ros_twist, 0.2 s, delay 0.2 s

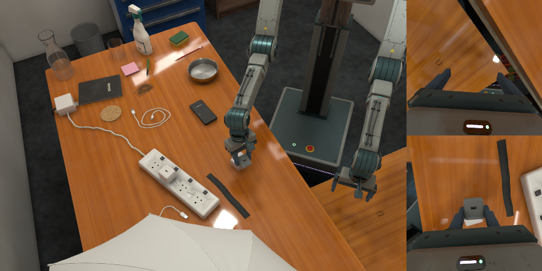R 746 -164 86, 11 13 -99, 78 -62 1, 43. L 724 240 36, 0 0 -100, 0 -100 0, 110. Camera 1492 96 1282, -53 -30 -79, -38 92 -9

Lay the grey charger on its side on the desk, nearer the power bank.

right_twist: {linear: {x: -0.106, y: -0.067, z: 0.002}, angular: {x: -0.02, y: 0.03, z: 0.68}}
right_gripper: {position: 0.033}
left_twist: {linear: {x: 0.000, y: 0.000, z: 0.000}, angular: {x: 0.00, y: 0.00, z: 0.00}}
left_gripper: {position: 0.110}
